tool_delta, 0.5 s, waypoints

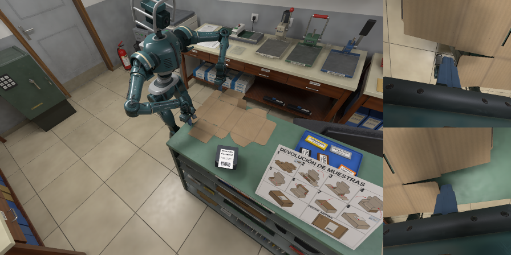R -103 923 808, 10 100 2, -59 7 -80, 0. L 145 928 1146, 1 99 -12, -59 -9 -80, 0. Base. Camera 1786, -8 76 64, 100 10 0

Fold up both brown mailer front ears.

R503474461501500500500 L501516470499500499501 B500500500
